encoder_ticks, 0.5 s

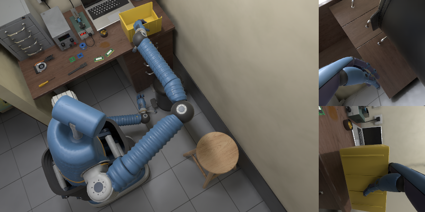R joints 115 -8 -89 83 55 -40 7, 704 499 893, 61 27 -75, -12 96 25, 0, tips 13 33 145, 25 46 143, 5 48 142, -10 48 139. L joints 6 12 -20 91 -70 -93 114, 521 388 207, 28 61 -74, -6 -76 -65, 7, tips 13 -34 143, 26 -56 144, 3 -56 144, -11 -54 138. Torso joints 132. Camera 339 -466 2155, 13 34 -93, 87 -49 -6
3358,1954,1040,2996,2669,1598,2124,0,13,33,145,25,46,143,5,48,142,-10,48,139,2118,2184,1818,3087,1250,994,3347,7,13,-34,143,26,-56,144,3,-56,144,-11,-54,138,132

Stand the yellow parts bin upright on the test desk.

3324,1866,1011,2925,2503,1622,2163,0,15,62,140,21,35,138,5,44,140,-9,35,130,2118,2183,1818,3087,1249,993,3346,23,14,-21,144,24,-62,143,4,-62,144,-11,-62,138,132
